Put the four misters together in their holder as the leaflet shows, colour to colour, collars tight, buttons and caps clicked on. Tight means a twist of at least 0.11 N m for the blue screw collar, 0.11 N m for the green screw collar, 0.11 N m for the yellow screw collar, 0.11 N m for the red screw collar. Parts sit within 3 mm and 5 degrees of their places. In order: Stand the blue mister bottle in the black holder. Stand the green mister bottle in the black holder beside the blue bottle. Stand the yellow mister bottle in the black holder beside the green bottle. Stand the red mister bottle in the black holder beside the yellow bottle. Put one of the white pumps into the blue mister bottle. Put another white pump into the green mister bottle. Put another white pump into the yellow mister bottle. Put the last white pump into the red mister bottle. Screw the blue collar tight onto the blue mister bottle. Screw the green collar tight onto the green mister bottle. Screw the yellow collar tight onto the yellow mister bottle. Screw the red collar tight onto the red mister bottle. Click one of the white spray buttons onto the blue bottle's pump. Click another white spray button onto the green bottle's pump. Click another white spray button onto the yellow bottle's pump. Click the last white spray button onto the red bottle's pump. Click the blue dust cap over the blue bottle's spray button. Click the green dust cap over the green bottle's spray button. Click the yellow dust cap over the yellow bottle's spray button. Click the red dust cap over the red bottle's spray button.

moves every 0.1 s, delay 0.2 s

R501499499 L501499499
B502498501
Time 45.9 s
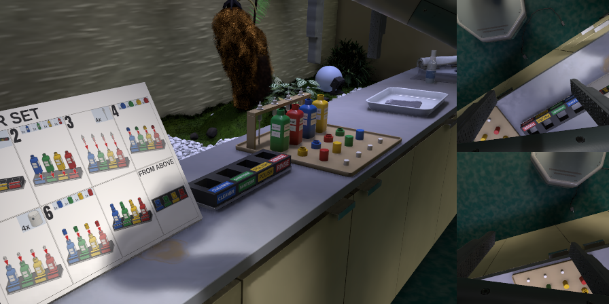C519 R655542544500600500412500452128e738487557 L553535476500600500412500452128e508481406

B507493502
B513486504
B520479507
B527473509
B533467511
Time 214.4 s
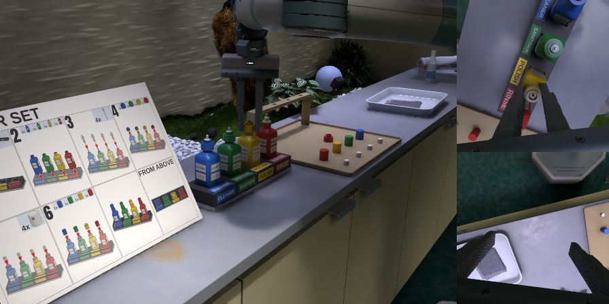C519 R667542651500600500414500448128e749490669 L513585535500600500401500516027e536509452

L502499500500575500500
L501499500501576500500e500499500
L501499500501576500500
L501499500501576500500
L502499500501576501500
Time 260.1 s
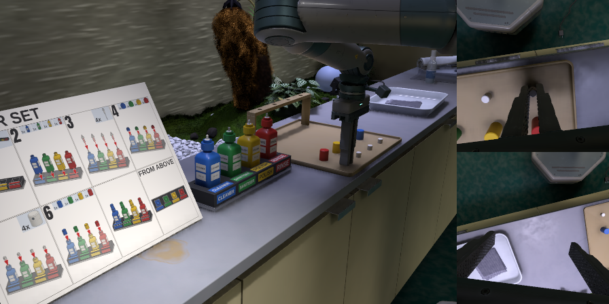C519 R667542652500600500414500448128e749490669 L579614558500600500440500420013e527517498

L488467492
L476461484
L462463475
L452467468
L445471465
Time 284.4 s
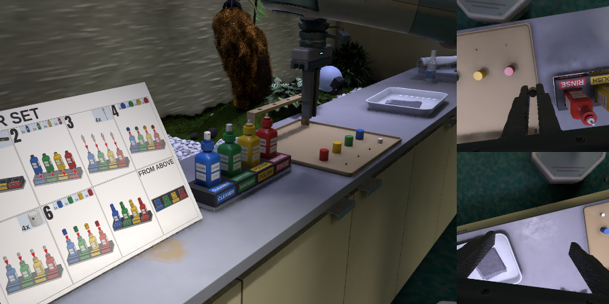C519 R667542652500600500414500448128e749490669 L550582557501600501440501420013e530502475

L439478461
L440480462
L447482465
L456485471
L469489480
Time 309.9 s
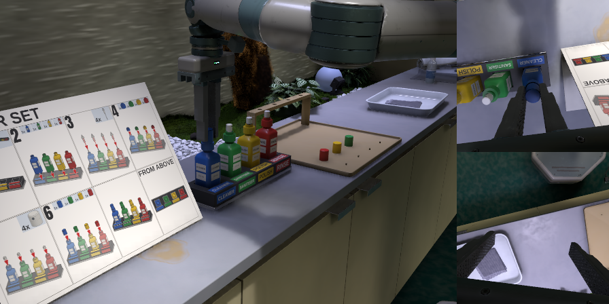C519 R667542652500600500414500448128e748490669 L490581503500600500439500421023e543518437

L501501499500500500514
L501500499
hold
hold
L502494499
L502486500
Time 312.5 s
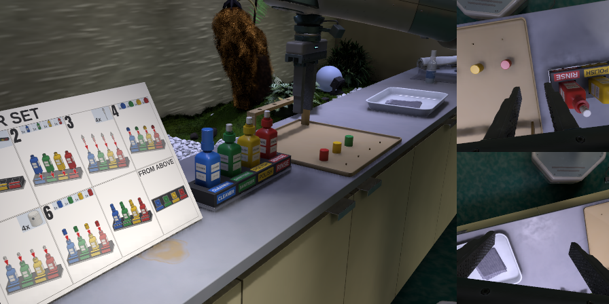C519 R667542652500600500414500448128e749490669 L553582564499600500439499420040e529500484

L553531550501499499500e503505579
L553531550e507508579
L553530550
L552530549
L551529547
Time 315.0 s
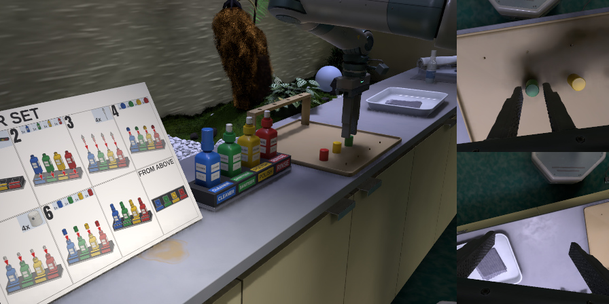C519 R667542652500600500414500448128e749490669 L590609599500600500440500420035e538509539

L500507499
hold
hold
L500499499500500500465
hold
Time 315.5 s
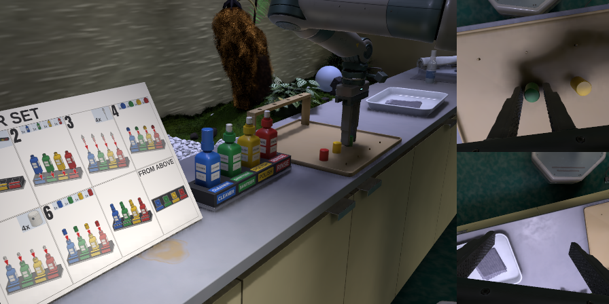C519 R667542652500600500414500448128e749490669 L589613599500600500440500420035e538513540

hold
hold
L500498500
L500489499
L500478499
L496464495e499476491
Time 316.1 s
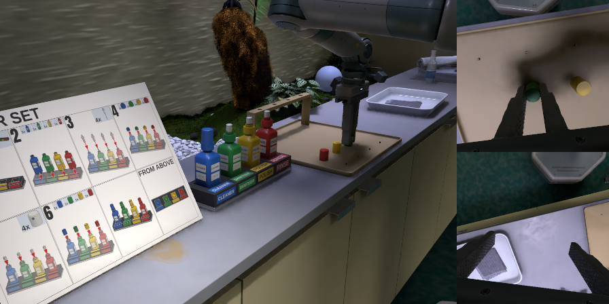C519 R667542652500600500414500448128e749490669 L589613600500600500440500420023e538512540

L491455489
L478456478
L467462467
L457469458
L453473455e484487433
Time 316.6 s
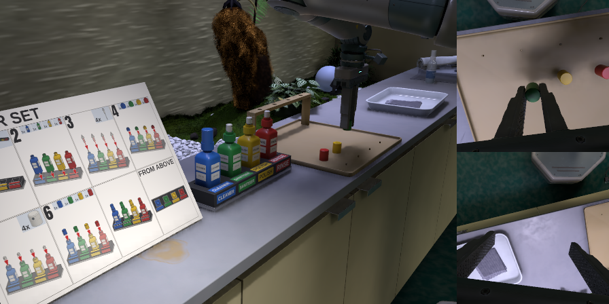C519 R667542652500600500414500448128e749490669 L584598595500600500440500420023e535503530

L451474453
L451475453
L451475453
L451475453
L451474453e500500433
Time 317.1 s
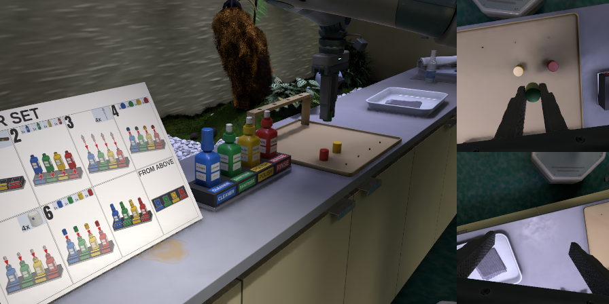C519 R667542652500600500414500448128e749490669 L567588579500600501440501420023e530499507

L451474453e503502435
L451474452e506503438
L452475452e508506442
L451477453e509509446
L450479453e510512451
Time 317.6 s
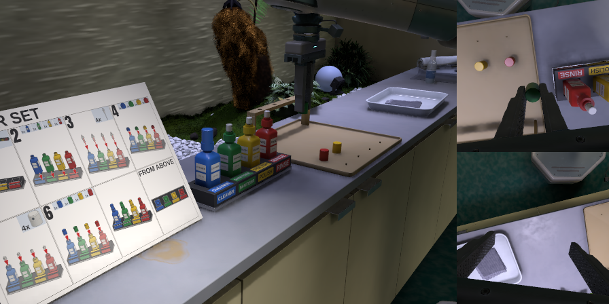C519 R667542652500600500414500448128e749490669 L545577559500600501440501420023e530501475

L449483452e511513454
L449487451e512514457
L449491450e512515461
L448492450e512515465
L448493450
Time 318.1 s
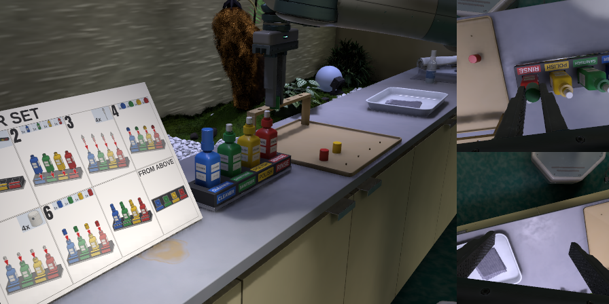C519 R667542652500600500414500448128e749490669 L527571542501600501440501420023e534505458

L449493452499501501500
L455494458
L463495465
L475497476
L485497485
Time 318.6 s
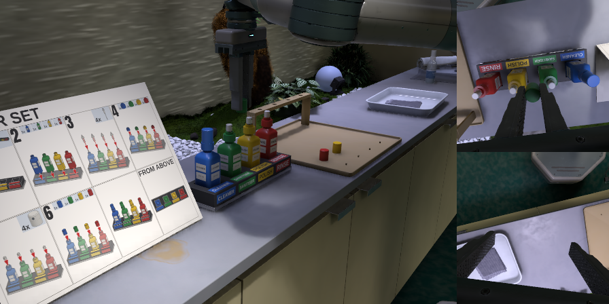C519 R667542651500600500414500448128e749490669 L505569522501600500439501421023e539512444

hold
hold
hold
hold
L501499500
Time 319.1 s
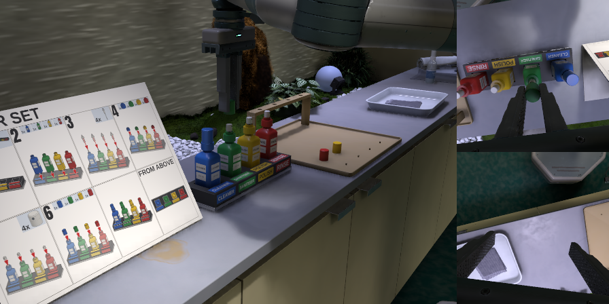C519 R667542651500600500414500448128e749490669 L501569519500600500439500420023e539512443

hold
L502499500
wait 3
L501508501
L501516501
L501522501
L501520500
L501516500
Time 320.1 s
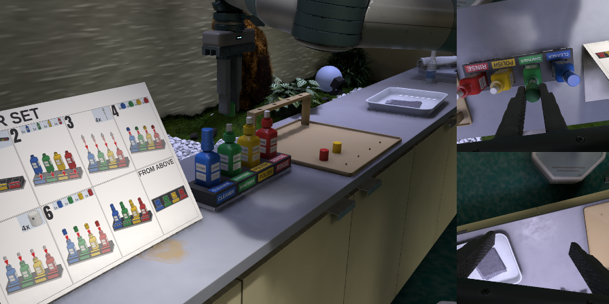C519 R667542651500600500414500448128e749490669 L502571519500600499439500420023e539513443

L501511500
L502508500
L502507500
L502507500
L501507500
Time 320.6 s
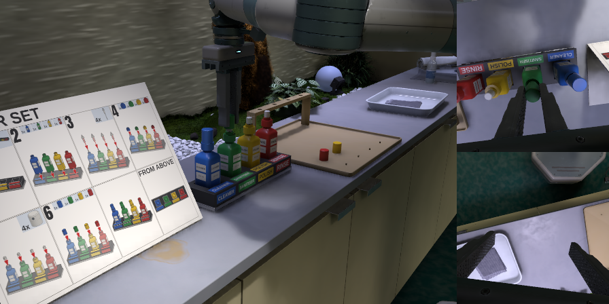C519 R667542651500600500414500448128e749490669 L501578519500600500439500420023e539514443

L501505499
hold
hold
hold
hold
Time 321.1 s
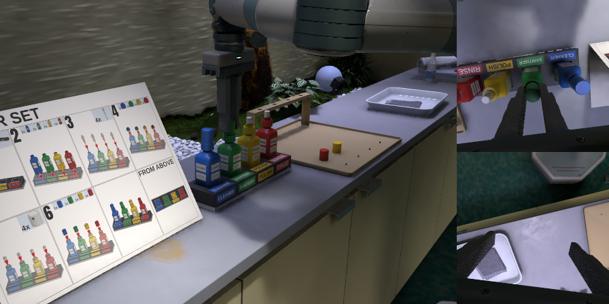C519 R667542651500600500414500448128e749490669 L501580519500600500439500420023e540515443

L501501500
L501504500
L501507500
L501509500
hold
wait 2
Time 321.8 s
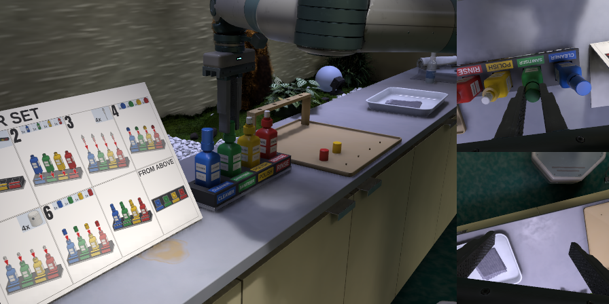C519 R667542651500600500414500448128e749490669 L502581519500600500439499421023e539515443

L501504499
L501500499501500500514
hold
hold
hold
L502494500500500500500
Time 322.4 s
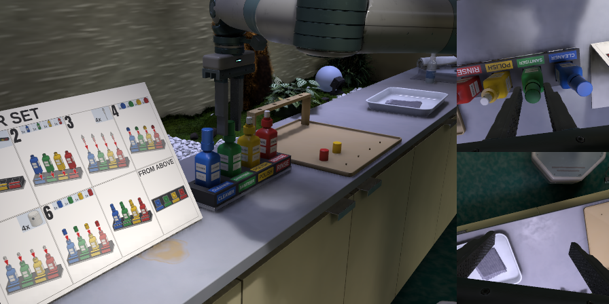C519 R667542652500600500414500448128e749490669 L501582519500600500439500421037e540515443

L501486500
L502476501
L509468506e498488506
L518467514
L533476526
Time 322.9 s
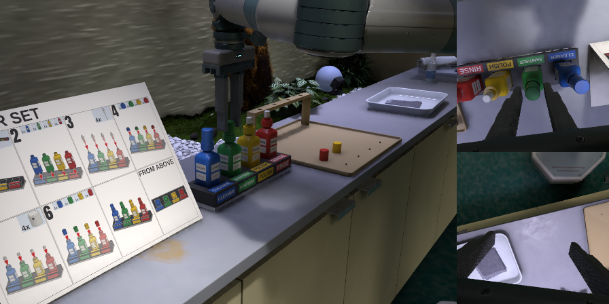C519 R667542651500600500414500448128e749490669 L501578519500600500439500421037e540515442

L545490537
L554500545
L558505548500500500503
L560506549e487481537
L561508549
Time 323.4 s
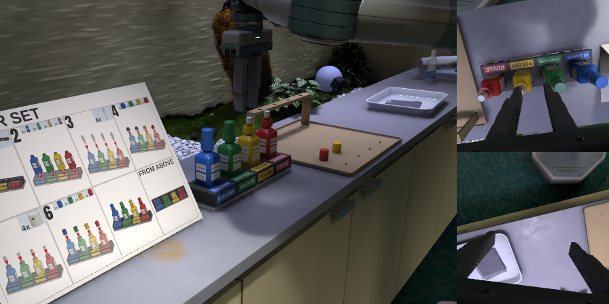C519 R667542651500600500414500448128e749490669 L514571529499600500439500420037e537510448

L560511549
L559516548
L557523547e487489556
L556529546e488492559
L554535544e490495563
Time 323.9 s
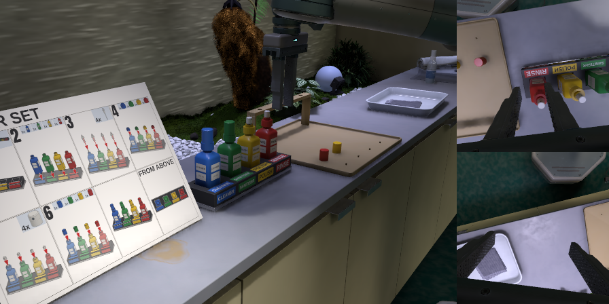C519 R667542652500600500414500448128e749490669 L536575549499600500440499420040e532503464

L553538543e492500567
L552539543e495504571
L552540543e498508574
L552540543501500499500
L550538541
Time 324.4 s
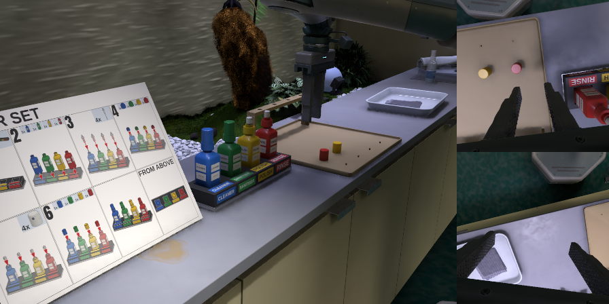C519 R667542652500600500414500448128e749490669 L559589568499600499439499420040e529501495

L543532535
L534525527
L521515516
L511508508
hold
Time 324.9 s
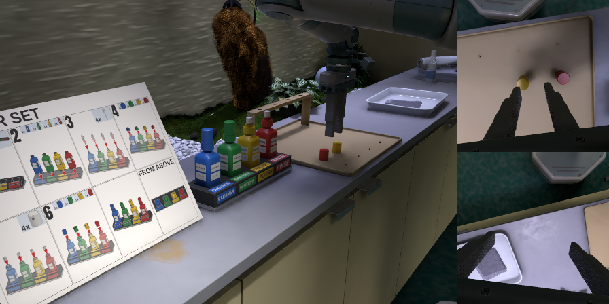C519 R667542652500600500414500448128e749490669 L575602581499600500440499420040e530506515

hold
hold
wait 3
L500499498
hold
hold
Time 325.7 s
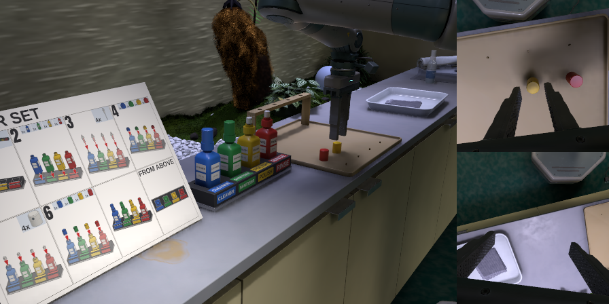C519 R667542652500600500414500448128e749490669 L578604584500600500439500420040e531508519

hold
hold
L500508499
L500515500500500500495e500508505
L500522499e500512506
L500522500e501511508
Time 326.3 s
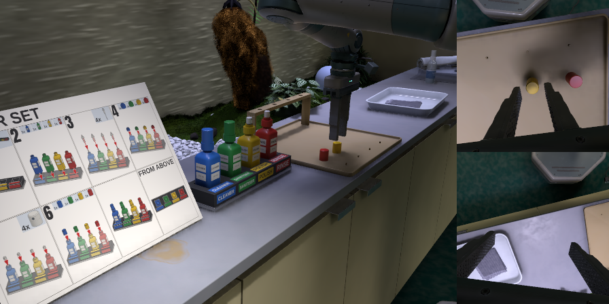C519 R667542652500600500414500448128e749490669 L578606583500600500439500420038e531509519

L501518500e500512505
L501513499e500509504
hold
hold
hold
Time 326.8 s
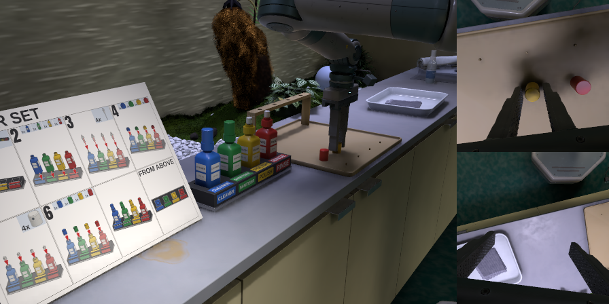C519 R667542652500600500414500448128e749490669 L578613583500600500439500420035e531512520

L501500499500499500465
hold
hold
L500499500500500500500
L500497500
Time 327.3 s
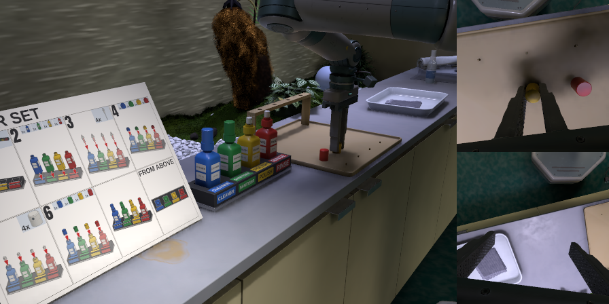C519 R667542652500600500414500448128e749490669 L578613583500600500440500420023e531512521

L500488500
L499475498
L494460494
L485450487
L472450477e496472455
L460455467
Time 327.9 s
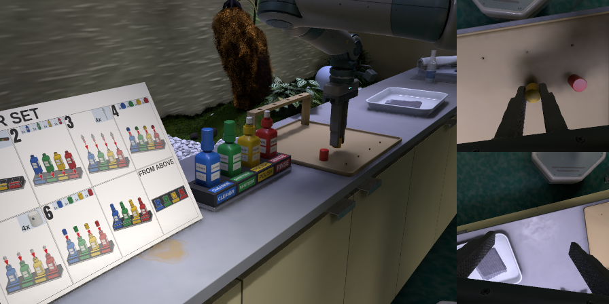C519 R667542652500600500414500448128e749490669 L577607583500600500440500420023e530509519

L452460461
L448463457
L446464457
L446464457e504498435
L446464457e507498439
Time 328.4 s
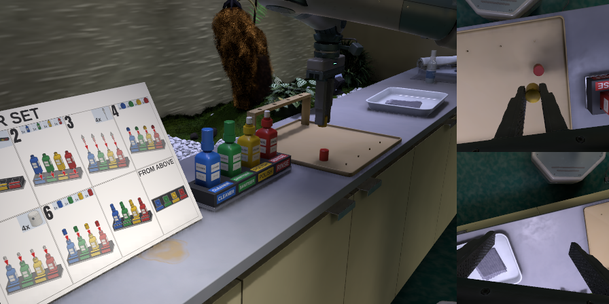C519 R667542652500600500414500448128e749490669 L562590572500600501440501420023e529501496

L446465457e509499444
L445468456
L443472455
L441478454
L441484454
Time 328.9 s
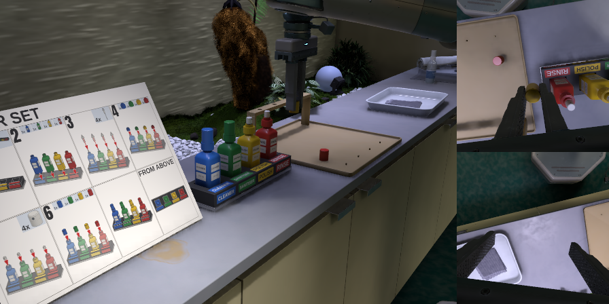C519 R667542652500600500414500448128e749490669 L540576555500600501440501420023e531501470

L446488458
L455491464499501501500e507507478
L468493474e505503486
L481495484
L491497492
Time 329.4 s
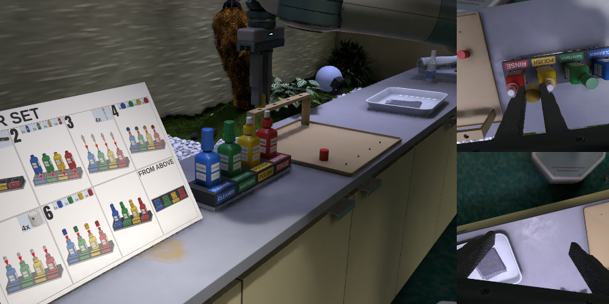C519 R667542651500600500414500448128e749490669 L517569537501600500440501420023e535507453

hold
hold
hold
hold
hold
